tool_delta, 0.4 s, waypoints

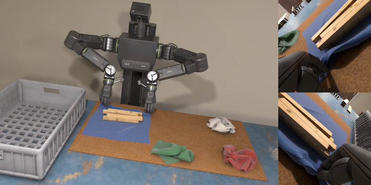R -109 780 1500, 1 100 4, -12 4 -99, 0, tips 13 36 104, 18 43 106, 4 41 106, -10 38 102, -23 40 91. L 126 792 1497, 1 100 9, 7 -9 99, 32, tips 12 -18 104, 18 -65 106, 3 -62 106, -10 -61 102, -23 -63 92. Base. Camera 807, 4 41 91, 99 -10 0

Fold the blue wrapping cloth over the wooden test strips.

R501495504498500500500t506537474i496476487m500488493r500500500l499501501 L492522505499500500497t500500500i499505500m500501500r500500500l500500500 B500500500
